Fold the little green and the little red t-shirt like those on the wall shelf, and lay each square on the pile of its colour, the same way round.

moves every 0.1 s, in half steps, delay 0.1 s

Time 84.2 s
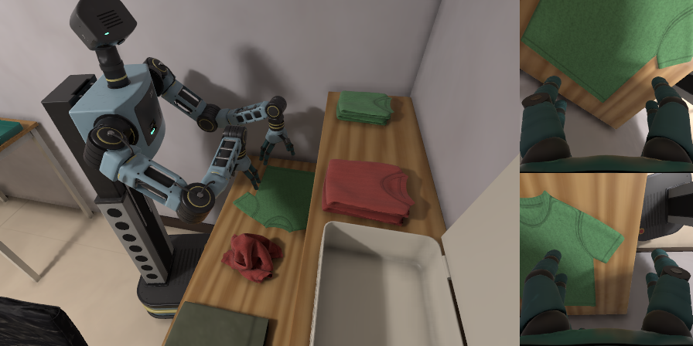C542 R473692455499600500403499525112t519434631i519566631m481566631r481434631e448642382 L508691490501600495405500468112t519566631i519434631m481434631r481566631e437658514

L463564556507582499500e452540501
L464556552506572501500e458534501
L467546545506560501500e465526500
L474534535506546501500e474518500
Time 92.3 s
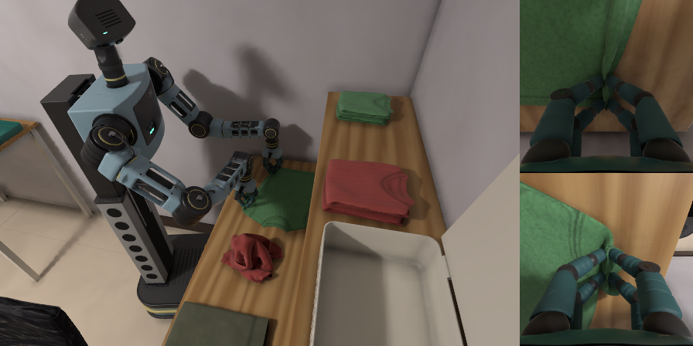C542 R476720454500600500403499524001t519493632i519510633m481509633r481492633e444650387 L505720504500600500403500525001t519506633i519489632m481491632r481508633e429664516

R501500498t500518490i500473485m500475485r500525485 L500500500t500481490i500527487m500525486r500473484
R500496500498500499500t500527483i500461473m500463473r500537472 L498496499t500473483i500538475m500536473r500461471
R500490500t500529481i500459469m500460469r500539469 L498490499t500471480i500540471m500539469r500459467
R498486499 L497486501
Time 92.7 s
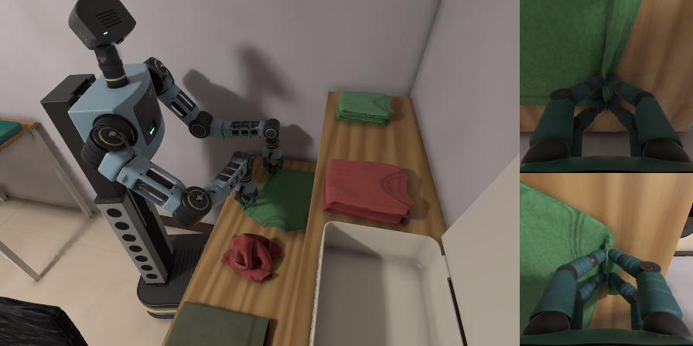C542 R477720454500600500403500524000t519493632i519509632m481508632r481493632e444650387 L505720504500600500403500525000t519505632i519490631m481492632r481508633e429665516

R498482499 L497482501
R496482498r500539469 L497482501
R498488499
hold
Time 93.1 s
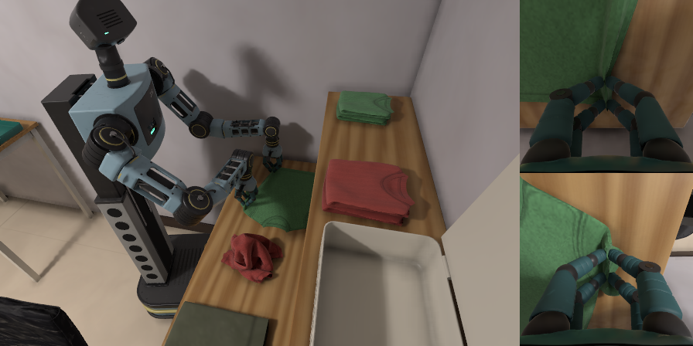C542 R477718454500600500403500524000t519493632i519509632m481508632r481493632e445649386 L505718504500600500403500525000t519505632i519490631m481493632r481508633e429665516

L500496500
hold
hold
hold
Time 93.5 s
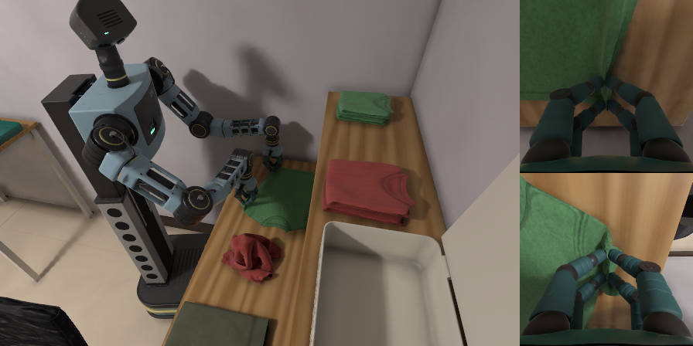C542 R477717454500600500403500524000t519494632i519509632m481508632r481493632e445649386 L505717504500600500403500525000t519505632i519490631m481493632r481508633e429664516

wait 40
R496498500 L496500500
R491498500 L491500500
R485500500501500498500 L485498500
R480500502 L478498501499500497500
R473500501499500497500 L471500501
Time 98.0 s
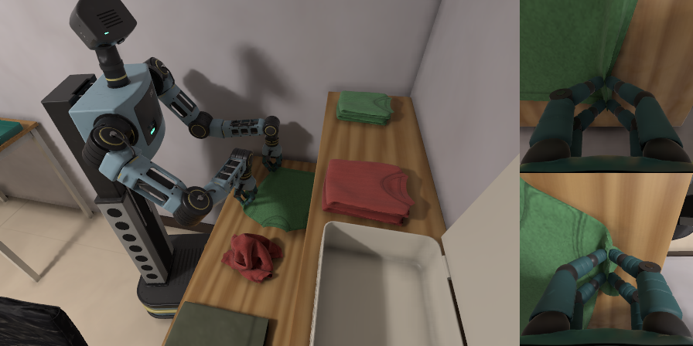C542 R476717454500600500403500524000t519494632i519509632m481508632r481493632e444649385 L504717504500600500403500525000t519505632i519490631m481493632r481508633e427666516

R466498503500500496500 L466500503500500496500
R460498502498500495500 L462500503
R456500501 L457500503500500496500
R454500502497500497500 L454498502498500495500
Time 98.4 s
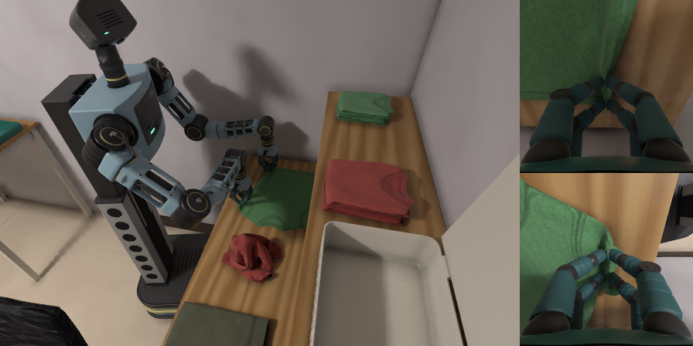C542 R470717454503600500403503524000t519494632i519509632m481508632r481493632e443650383 L498717505503600500403503525000t519505632i519490631m481493632r481508633e420670517

R452500501498500495500 L449500502
R447500501 L447500501498500495500
R446500503500500496500 L446500503
R446500503498500495500 L446500503498500495500
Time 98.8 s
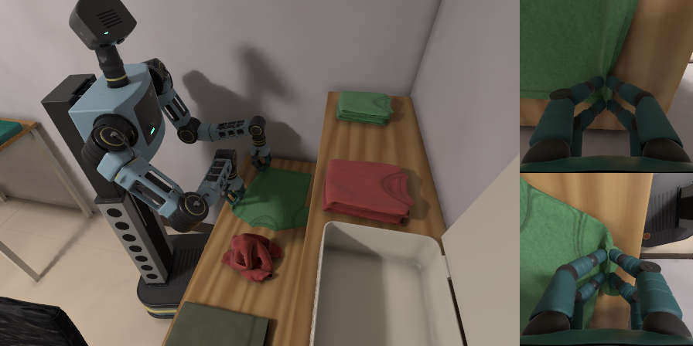C542 R462717455505600499403506524000t519494632i519509632m481508632r481493632e441652382 L490717505506600499403506525000t519505632i519490631m481493632r481508633e411673518

R445500502498500495500 L446500503
R447500501498500495500 L446500503498500495500
R449500502498500495500 L446500503500500496500
R449500502 L449500502500500496500
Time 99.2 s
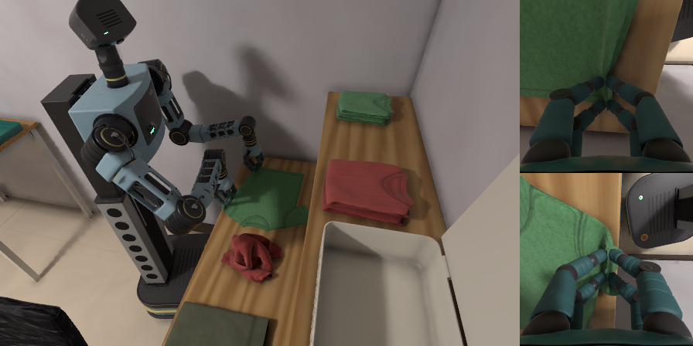C542 R454717455509600498403509524000t519494632i519509632m481508632r481493632e439654381 L482717505509600497404509525000t519505632i519490631m481493632r481508633e401676519

R451500503500500496500 L454500502500500496500
R455500502500500496500 L458500501
R461500500 L462500501499500497500
R467500501499500497500 L467500501499500497500
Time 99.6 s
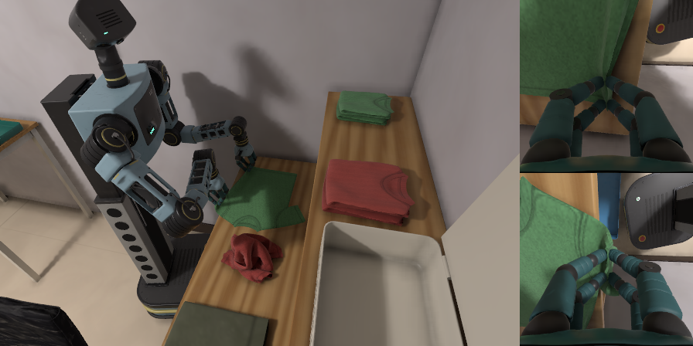C542 R446717455512599497404512524000t519494632i519509632m481508632r481493632e437656381 L474717506512599497404512525000t519505632i519490631m481493632r481508633e393677520

R471500501499500497500 L471500501499500497500
R480500502499500497500 L478500501
R485500500 L485500500
R491500500 L491500500
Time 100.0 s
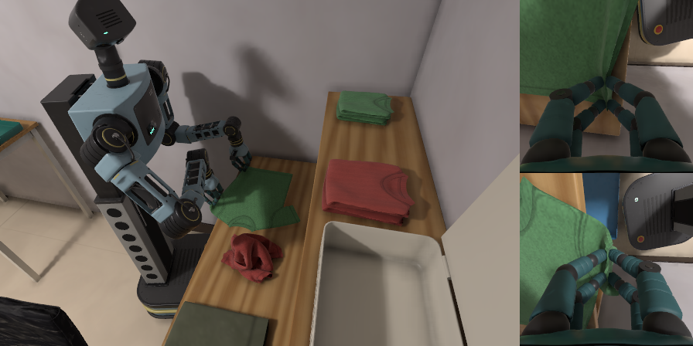C542 R442718455513599497404513524000t519494632i519509632m481508632r481493632e436657381 L470717506513599497404514525000t519505632i519490631m481492632r481508633e388677521

hold
hold
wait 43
R501496498 L498498499
R503492499501500503500 L500496500
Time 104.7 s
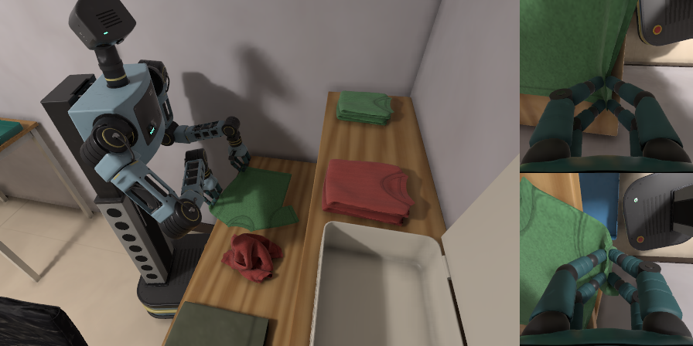C542 R441718455513599497404513524000t518494632i519509632m481508632r481493632e436657381 L469717506513599497404513525000t519505632i519490631m481492632r481508633e388677521

R508484497502500505500 L503494499501500503500
R514478497502500510500 L503492499500500504500
R519474495503500512500 L505490498501500507500
R523472492504500515500 L505490498501500507500
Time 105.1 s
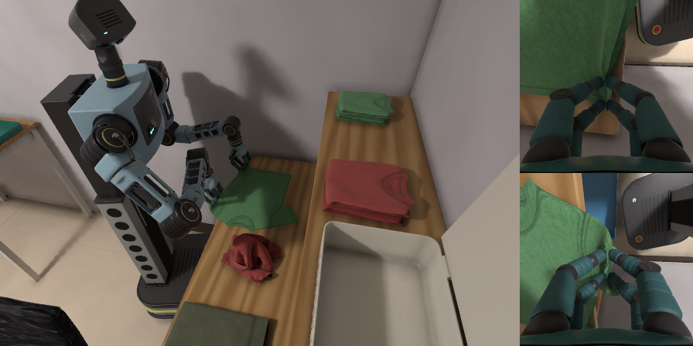C542 R443715455509600498403509524000t518494632i519509632m481508632r481493632e437655380 L470717506511599497404512525000t519505632i519490631m481493632r481508633e390677520

R526470491505500518500 L508488497503500508500
R527470492505500519500 L508490497503500508500
R529474493505500519500 L511490496503500508500
R532480492505500519500 L510494498502500510500
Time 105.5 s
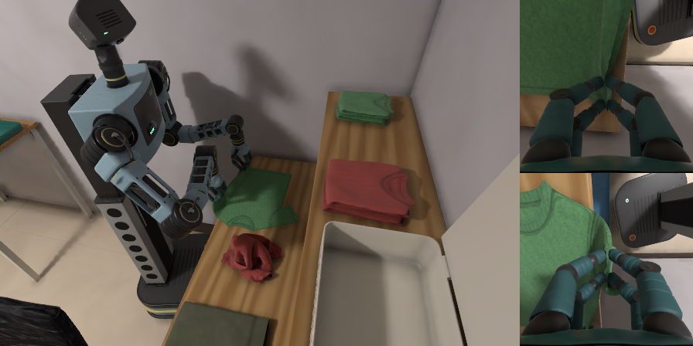C542 R447710454499600501403499524000t518494632i519509632m481508632r481493632e438652378 L471715505507600499403507525000t519505632i519490631m481493632r481508633e394676519

R532486492505500519500 L512496497
R534490491506500522500 L510498498501500507500
R539492491506500522500 L512498497501500507500
R544494489507500525500 L512498497502500510500
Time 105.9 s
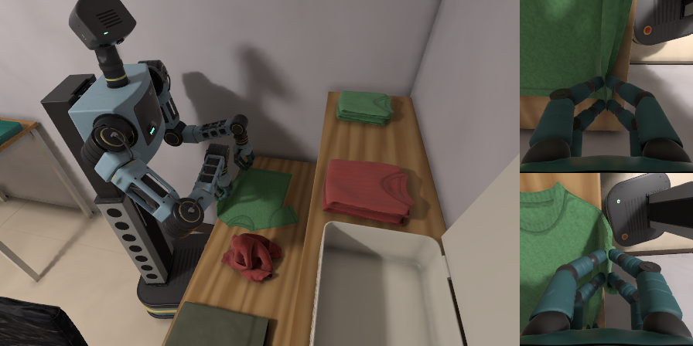C542 R452708452487599503404486524000t518494632i519509632m481508632r481493632e440650377 L473715505502600499403502525000t519505632i519490631m481493632r481508633e399676518

R546494489507500525500 L515498496503500508500
R549496488507500525500 L517498496503500508500
R546496489507500525500 L515500496503500508500
R544498489508502523500 L515498496502500510500
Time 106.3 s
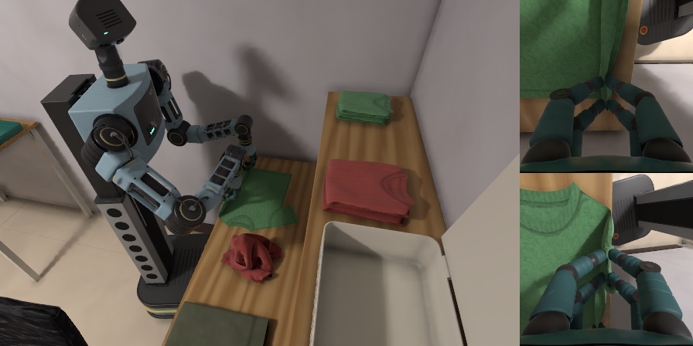C542 R460707451472596507407471523000t518494632i519509632m481508632r481494632e442649379 L476714504497600501403497525000t519505632i519490631m481493632r481508633e405675517

R542504490506502522500 L513500495502500510500
R540510489506502522500 L512502497502500512500
R541518492506500522500 L512506497503500512500
R542524490506500522500 L514508497503500514500
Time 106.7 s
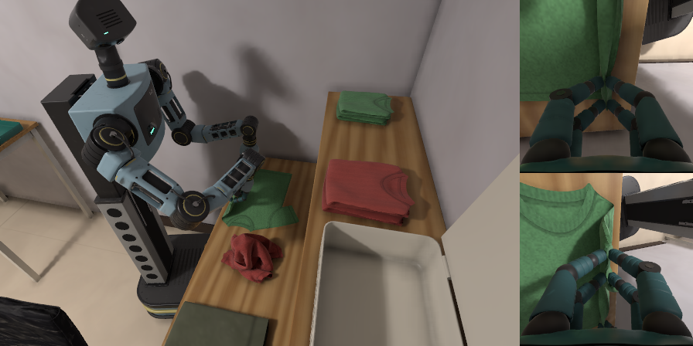C542 R467708449459590510412457522000t518494632i519509632m481508632r481494632e445648384 L478715503490599503404490525000t519505632i519490631m481493632r481508633e410673516

R541530492506500522500 L514510497504500515500
R537534490506500520500 L512510497504500515500
R532534492505500518500 L510510498504500515500
R529532493504502515500 L508508497503500512500
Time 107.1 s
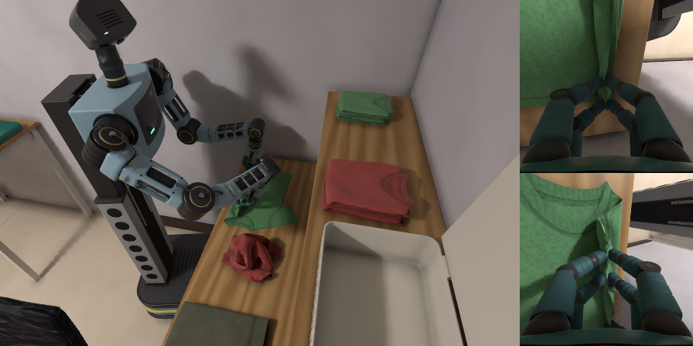C542 R474713447446583513419445520000t518494632i519509632m481508632r481494632e447648393 L481717503481598505405481524000t519505632i519490631m481493632r481508633e417671515

R522524494502500512500 L505508498502500510500
R512518497501500507500 L504506500501500507500m500538470
R505508498
L500500500
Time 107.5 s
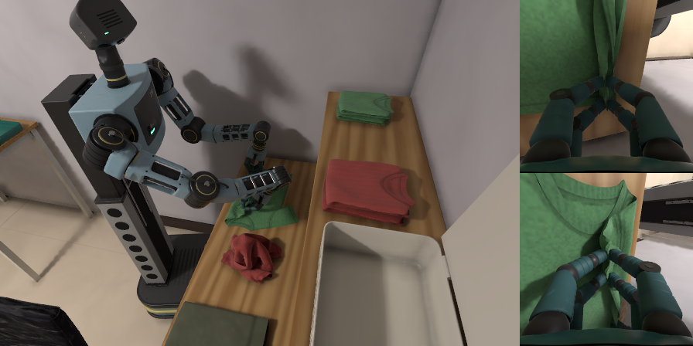C542 R478717447440579515423439519000t518494632i519509632m481508632r481494632e449647401 L482718502475597506406474524000t519505632i519490631m481493632r481508633e420669514

hold
hold
hold
hold
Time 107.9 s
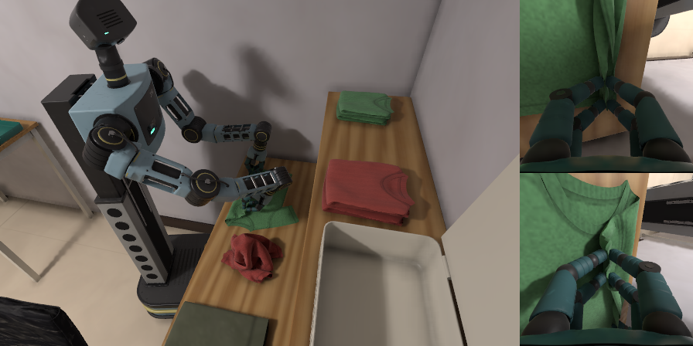C542 R478718446441579515423439519000t518494632i519509632m481508632r481494632e449646402 L482718502475597506406474524000t519505632i519490631m481493632r481508633e420669514

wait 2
R500498500m500461470r500538470 L500498500501500498500r500459468
R503494499499500497500t500519488i500468479m500470480r500529480 L503496499500500496500t500480487i500530481m500529480r500469478
R505492498499500493500t500499496i500492493m500494494r500505494 L505496498498500495500t500501496i500507495m500505494r500493493
R505492498498500490500t500483499i500513498m500515499r500484499 L505496498498500495500t500518499i500487500m500485499r500515498
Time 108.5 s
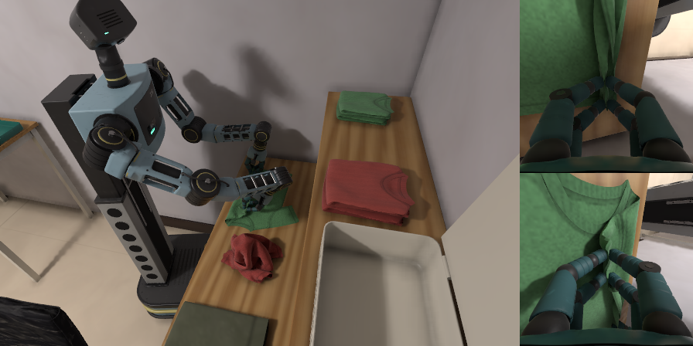C542 R479717446441580515423440519000t518494631i519509632m481508632r481493632e449646401 L482718502476597506406476524000t519506632i519490631m481492632r481508633e420669514

R506492496498500490500t500480500i500518499m500519499r500480499 L505496498498500495500t500520500i500482501m500481500r500519499
R506492496497500492500t500481502i500520501m500520501r500479501 L505496498498500495500t500520500i500479501m500480501r500520500
R505492498497500492500t500492501i500510501m500510501r500489501 L505496498499500493500t500508500i500490500m500490500r500510500
R505492498497500492500t500499500i500503500m500503500r500497500 L504496500t500501500i500497500m500497500r500503500
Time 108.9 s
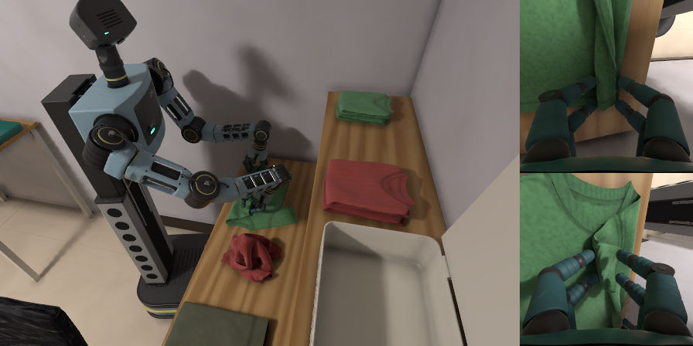C542 R480716446446583514420444520036t518473631i519525631m481525631r481475631e449646398 L484718502479598505405479524037t519527631i519474631m481475631r481525631e420670514

R505492498499500493500 L504496500499500493500i500501500
R505492498500500491500r500501500 L505496498
R505492498500500491500 L505496498499500493500t500499500
R506492496497500492500 L505496498
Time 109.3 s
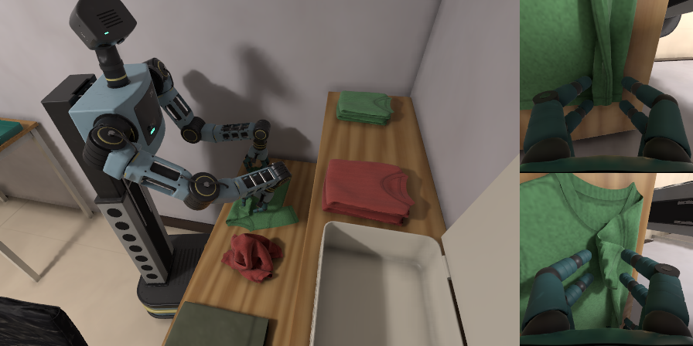C542 R482715446450585513417448521036t518474631i519526631m481526631r481474631e449646396 L485717502482598504405482524037t519527631i519473631m481474631r481527631e419670514

R506494496497500492500 L505496498499500493500
R507494499497500492500 L505496498
R504494500 L503496499
L500498500499500497500
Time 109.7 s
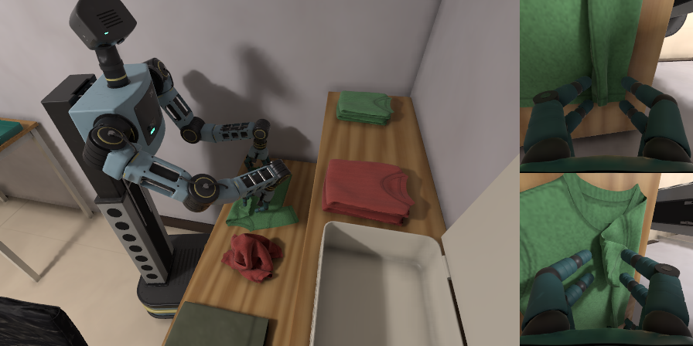C542 R483714445454588511415452521036t518474631i519526631m481526631r481474631e449645395 L486717501486599504404485524036t519526631i519473631m481474631r481527631e419670514

hold
hold
hold
R494496499500500496500
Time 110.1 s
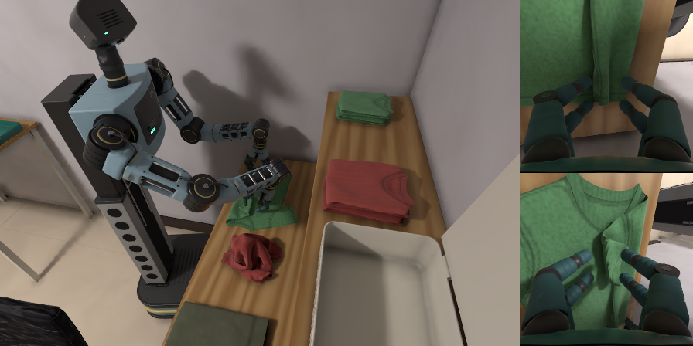C542 R484714445454588511414453522036t518474631i519526631m481526631r481474631e450645395 L486717501487599503404486524036t519526631i519473631m481474631r481527631e419670514

R491492500498500488500
R484486502496500479500
R479482504493500471500 L498498499
R474480504491500466500
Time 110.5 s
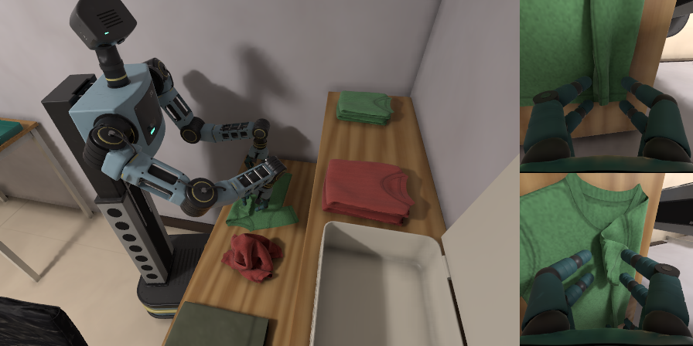C542 R482712445464593509410463522036t518474631i519526631m481526631r481474631e448645388 L486717501486599503404486524036t519526631i519473631m481474631r481527631e419670514

R470478504489500460500
R470482504489500460500
R469486506491500461500
R471494507492500464500
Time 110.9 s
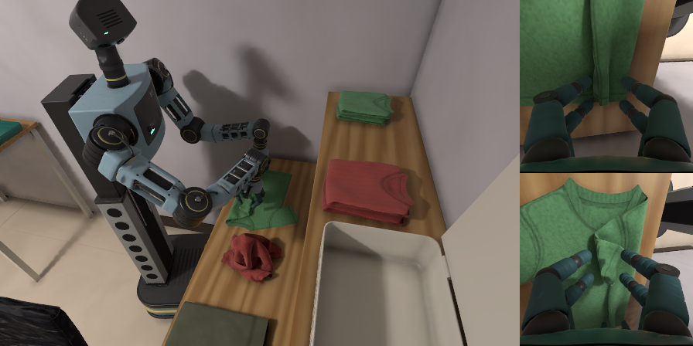C542 R478710446486599503404486524036t518474631i519526631m481526631r481474631e445645380 L486717501486599503404486524036t519526631i519473631m481474631r481527631e419670514

R473500508491500466500
R473506508491500466500
R471512507491500466500
R471516507493500466500
